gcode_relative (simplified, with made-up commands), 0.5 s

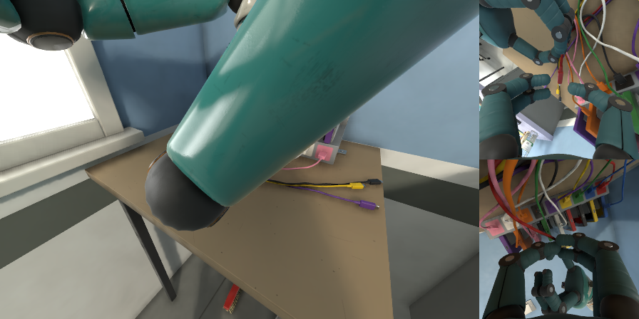R 493 187 103, 95 22 -20, -15 94 32, 0, tips 0 -6 130, 12 4 130, -12 5 131. L 516 147 132, -21 -39 -90, 81 44 -38, 23, tips 0 21 129, 12 -20 131, -12 -19 131. Base. Head 29 32. Camera 187 43 252, 74 40 -53, 48 -88 0

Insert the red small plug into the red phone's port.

T1 G91 G1 X0.0 Y0.0 Z0.0 A0.0 B0.0 C0.0 S0.2
T2 G91 G1 X-8.1 Y1.9 Z-23.8 A-1.6 B6.0 C0.5 S23.1
